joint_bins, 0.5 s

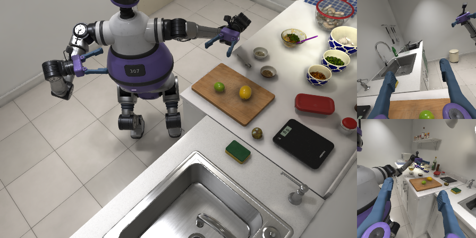R joints 62 19 -18 99 -58 82 -19, 413 -59 307, -32 95 -7, 94 30 -16, 100. L joints -38 56 85 123 -49 62 -31, 330 443 270, 79 -61 -8, -61 -79 -4, 100. Torso joints 145. Camera 1290 312 1083, -58 -5 -81, 0 100 -6

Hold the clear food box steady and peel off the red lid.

128 128 128 128 128 128 128 255 104 124 139 129 69 104 175 255 128
